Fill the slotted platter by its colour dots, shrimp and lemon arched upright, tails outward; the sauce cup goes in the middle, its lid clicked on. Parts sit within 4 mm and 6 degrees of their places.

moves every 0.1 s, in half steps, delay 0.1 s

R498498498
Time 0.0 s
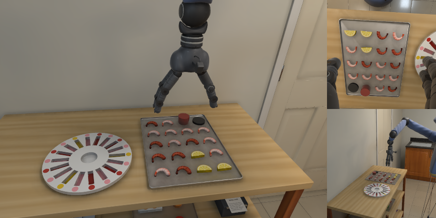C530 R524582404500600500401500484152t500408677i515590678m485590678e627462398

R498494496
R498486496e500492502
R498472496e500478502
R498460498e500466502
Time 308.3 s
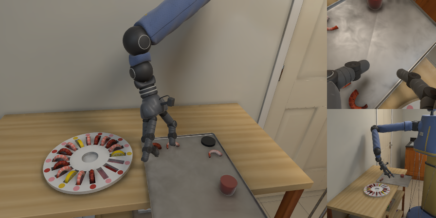C530 R516622404536583457436488424096t500465675i515624657m485542679e570491486

R618510537462542474500e645544556
R618514537462540478500
R616524537462540482500
R610530535462538484500
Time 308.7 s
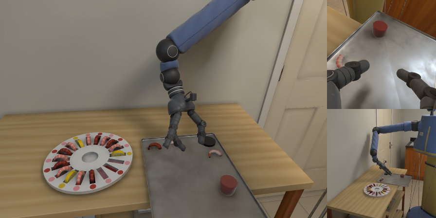C530 R541624411531561427414485451096t500465675i515624657m485542679e603500496

R588534527468530488500
R560536517478522494500
R530530506490512496500
R510520502
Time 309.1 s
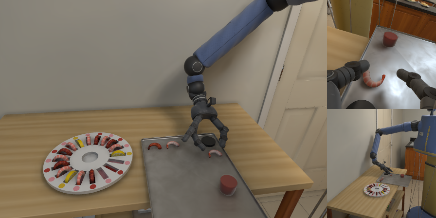C530 R557631417518543412405484473096t500465675i515624657m485542679e619508497

R502508498500500500500
R502502496
hold
hold
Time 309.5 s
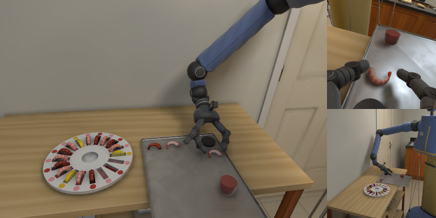C530 R558633417518542411405484473096t500465675i515624657m485542679e619509497

Rm500494499
hold
hold
hold
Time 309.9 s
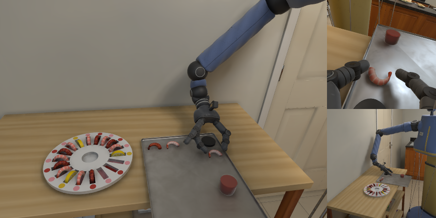C530 R558633417518543411405484473094t500465675i515624657m485538678e619509497

hold
hold
Rt500499500
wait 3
R502498498500506500500
R502500498500512500500
R502504498
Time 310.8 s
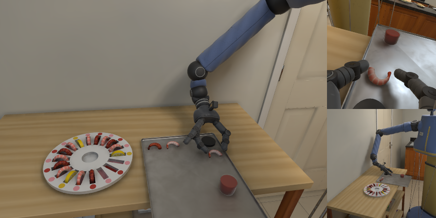C530 R558634417515543411404484476094t500464675i515624657m485537678e622510497

R502508498e494504498
R500510496e486504498
R498508496e488506498
R496506496e488508498
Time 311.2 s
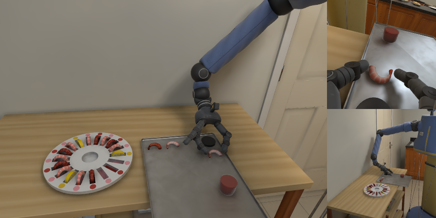C530 R558636417513542410404484478094t500464675i515624657m485537678e622510497

R494504496e488508496
R494504496e486508496
R494502496e486506498
R496502496e490504498
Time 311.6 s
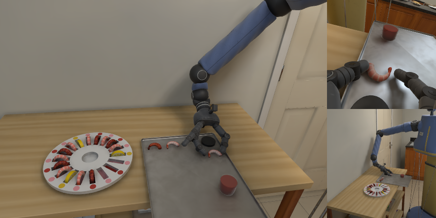C530 R556637417513542410404484478094t500464675i515624657m485537678e620511496

hold
hold
hold
R502498498
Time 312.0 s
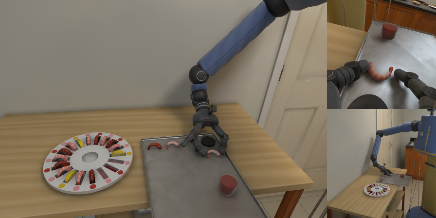C530 R556638416513542410404484478094t500464675i515624657m485537678e619512496

hold
hold
Rt500505501m500497501
Rt500504501
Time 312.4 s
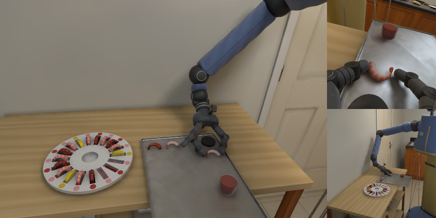C530 R556638416513542410404484478094t500465675i515624657m485537678e619512496

hold
Rm500496501
Rm500494500
R502500496500500498500m500493499
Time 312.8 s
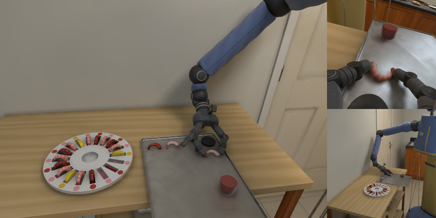C530 R556638417513542410404483478090t500468676i515624657m485535679e620511496

hold
R502500496
Rt500501500m500495499
hold
hold
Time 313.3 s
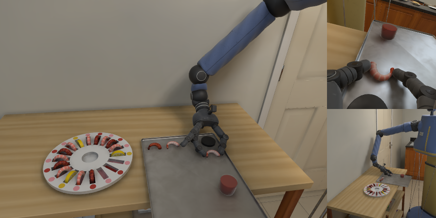C530 R556638416513542410404484478089t500468676i515624657m485534679e619512496

Rt500505501m500494499
Rt500505500
Rm500495499
hold
hold
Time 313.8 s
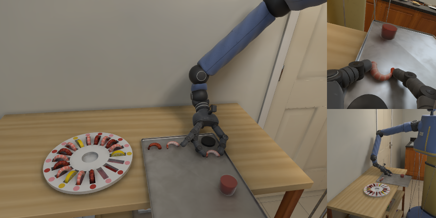C530 R556638416513542410404484478087t500470677i515624657m485534679e619512496

hold
hold
hold
Rm500494499
hold
hold
Rt500507499
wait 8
R502496496
R500490496
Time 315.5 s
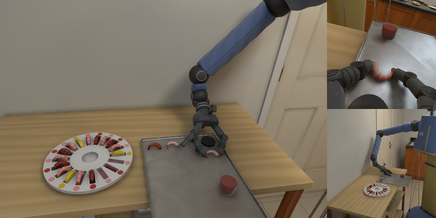C530 R556638417513542410404484478085t500472677i515624657m485535679e620512496

R490472494504494500500
R474454490510484504500
R444446479522466508500e416472493
R420444469532450510500e366468480
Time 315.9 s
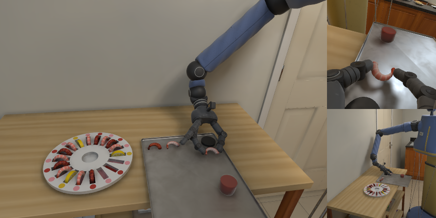C530 R554633416517545412405484473085t500472677i515624657m485535679e617508497

R406454465534444514500e336464468
R406466465534442518500e329456456
R408476465534438522500
R408482465532436526500
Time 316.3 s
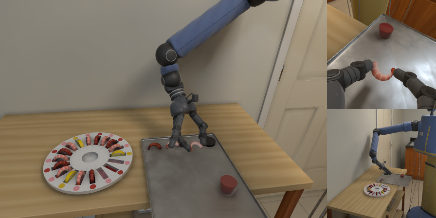C530 R533624410542569441428485432085t500472677i515624657m485535679e578498488

R402486463530434532500
R397488459528432538500
R393490459525428544500e377444420
R391492459519426548500e403444429
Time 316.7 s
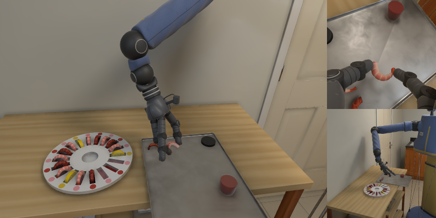C530 R515622405544586474466489407085t500472677i515624657m485535679e555490477

R392492461511426550500
R394492463505428550500e466480472
R394496465499428550500
R396506465491428550500
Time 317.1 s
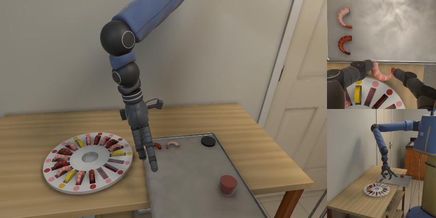C530 R488622397513599500529497404085t500472677i515624657m485535679e538481464

R396512469485430548500
R408524473481436542500e532524526
R420526477482448536500
R446522485486466526500
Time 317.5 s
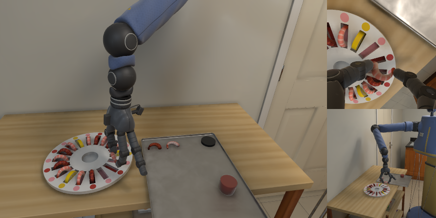C530 R468625391487599491568502426085t500472677i515624657m485535679e541483467

R474516492492480516500
R490504496
hold
R500498496
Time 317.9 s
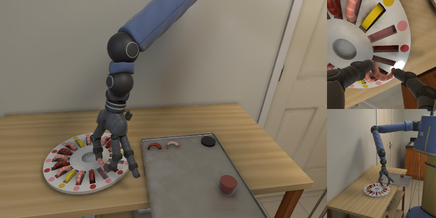C530 R460628389478596482579507439085t500472677i515624657m485535679e544487469

hold
R500500498
R500510498500498500500
R500518496500498498500
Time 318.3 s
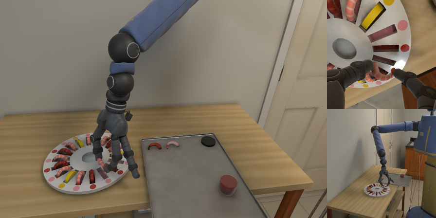C530 R460628389477596482579507439085t500472677i515624657m485535679e544487469

R500520494502498498500
R500518492
R498512492
R498504494
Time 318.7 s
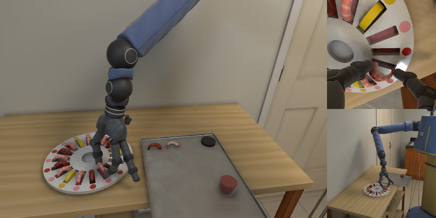C530 R460633389479596482580507440085t500472677i515624657m485535679e543490467

hold
R502498498
hold
hold
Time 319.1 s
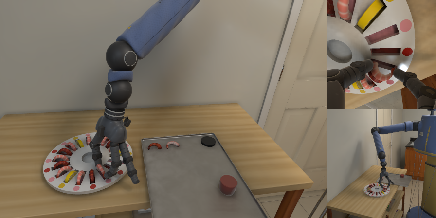C530 R459634388479596482580507440085t500472677i515624657m485535679e542491467

Rt500495500m500503499
Rt500496499
hold
Rt500495499m500501499
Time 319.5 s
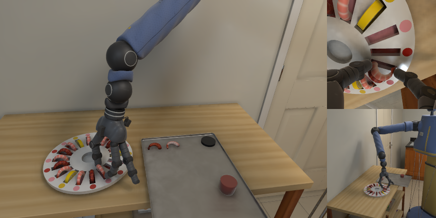C530 R459634388479596482580507440089t500469677i515624657m485537678e542491467

Rt500494500
Rm500499500
Rt500498500
hold
